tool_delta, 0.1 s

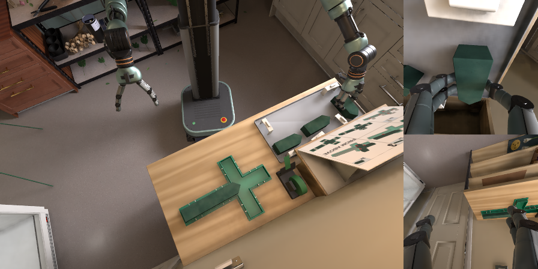R -304 697 406, 6 80 -60, 98 8 20, 126, tips 0 -75 146, 12 74 147, -12 74 147. L 609 897 487, 18 92 -36, 90 0 45, 44, tips 0 31 145, 12 -30 147, -12 -30 146. Base. Camera 943, -7 93 36, 100 7 0

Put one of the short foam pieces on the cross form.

R500500500m500500500 L499500498500500500482t500474490i500520494m500520495 B500500500
